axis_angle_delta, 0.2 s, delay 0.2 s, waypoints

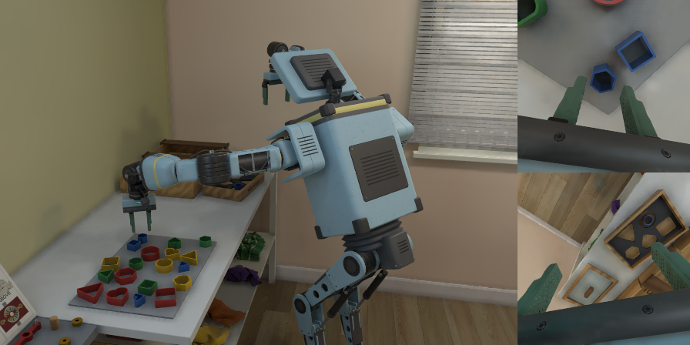R 431 20 411, 0 0 -100, 0 100 0, 110. L 312 724 62, -1 0 -100, 38 93 0, 43. Base. Camera -1164 1330 841, 75 -57 -35, -60 -80 1

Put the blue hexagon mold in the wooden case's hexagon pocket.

right position: 0.0 0.1 0.0; rotation: -0.23 0.97 -0.09 0.1
left position: 0.0 0.0 -1.6; rotation: 0.79 -0.08 0.61 0.1; gripper: 4.0
base: 0.0 0.0 0.0
